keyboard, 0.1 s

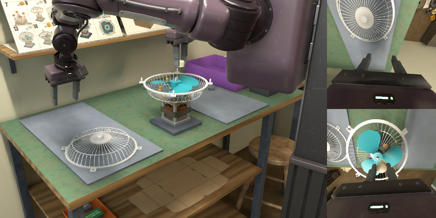R 58 334 1177, 0 100 0, 68 0 73, 29. L -319 392 974, -19 96 22, -75 0 -66, 60. Base. Camera 589, 0 41 91, 100 1 0

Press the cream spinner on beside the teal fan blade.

R> a1 f5 s3 x29
